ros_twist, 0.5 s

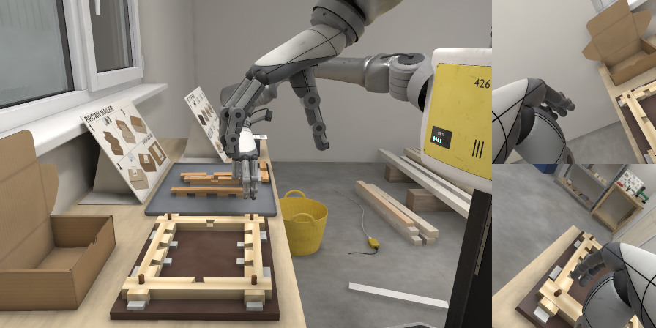R 552 -191 113, 0 0 -100, 10 99 0, 81, tips 11 2 134, 25 101 136, 7 98 135, -11 44 71. L 603 203 331, 0 0 -100, -100 0 0, 104, tips 9 10 133, 25 -112 135, 6 -113 135, -11 -113 131. Base. Camera 743 645 448, -21 -93 -31, -98 22 1

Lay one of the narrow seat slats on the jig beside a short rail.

right_twist: {linear: {x: 0.010, y: -0.237, z: -0.011}, angular: {x: 0.01, y: 0.00, z: -0.09}}
right_gripper: {position: 0.045}
right_thumb: {thumb_x: 0.005, thumb_y: 0.033, thumb_z: 0.000}
right_index: {index_x: 0.000, index_y: -0.033, index_z: 0.000}
right_middle: {middle_x: 0.000, middle_y: -0.035, middle_z: 0.000}
right_ring: {ring_x: 0.000, ring_y: 0.000, ring_z: 0.000}
left_twist: {linear: {x: 0.000, y: -0.002, z: 0.001}, angular: {x: 0.00, y: 0.00, z: 0.00}}
left_gripper: {position: 0.104}
left_thumb: {thumb_x: 0.000, thumb_y: 0.000, thumb_z: 0.000}
left_index: {index_x: 0.000, index_y: 0.000, index_z: 0.000}
left_middle: {middle_x: 0.000, middle_y: 0.000, middle_z: 0.000}
left_ring: {ring_x: 0.000, ring_y: 0.000, ring_z: 0.000}
cmd_vel: {linear: {x: 0.000, y: 0.000}, angular: {z: 0.000}}
